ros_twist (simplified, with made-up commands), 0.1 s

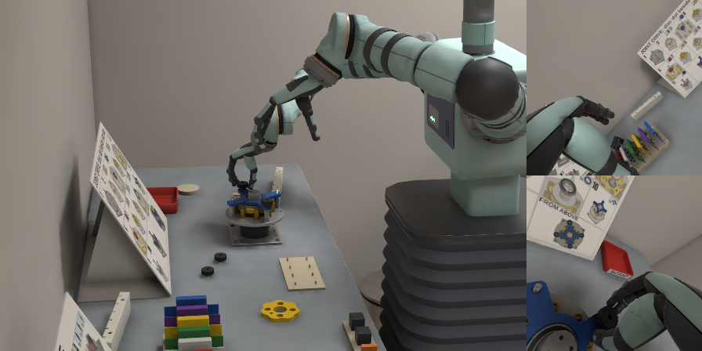R 467 -309 117, 0 0 -100, 75 -66 0, 33, tips 13 16 104, 18 62 105, 4 62 105. L 436 239 405, 0 0 -100, -100 0 0, 81, tips 13 10 103, 18 -89 104, 3 -90 105. Base. Camera 643 1691 859, -11 -93 -34, -99 11 0

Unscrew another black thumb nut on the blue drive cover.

right_twist: {linear: {x: 0.000, y: 0.000, z: 0.000}, angular: {x: 0.00, y: 0.00, z: 0.00}}
right_gripper: {position: 0.025}
right_thumb: {thumb_x: 0.000, thumb_y: 0.030, thumb_z: 0.000}
right_index: {index_x: 0.000, index_y: -0.020, index_z: 0.000}
right_middle: {middle_x: 0.000, middle_y: -0.030, middle_z: 0.000}
left_twist: {linear: {x: 0.005, y: 0.002, z: -0.002}, angular: {x: 0.00, y: 0.00, z: 0.00}}
left_gripper: {position: 0.081}
left_thumb: {thumb_x: 0.000, thumb_y: 0.000, thumb_z: 0.000}
left_index: {index_x: 0.000, index_y: 0.000, index_z: 0.000}
left_middle: {middle_x: 0.000, middle_y: 0.000, middle_z: 0.000}
cmd_vel: {linear: {x: 0.000, y: 0.000}, angular: {z: 0.00}}
